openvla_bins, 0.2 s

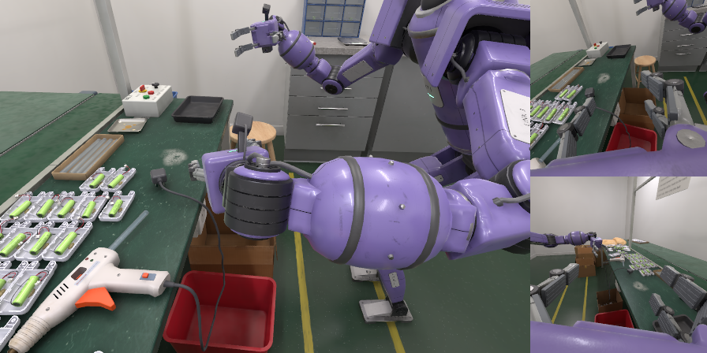R -38 -440 948, -29 59 -75, -94 -3 34, 128. L -81 -27 548, -30 -21 93, 95 -18 26, 88. Camera 1195, 2 -83 -56

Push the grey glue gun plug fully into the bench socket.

128 128 128 128 128 128 255 103 126 144 101 136 124 135
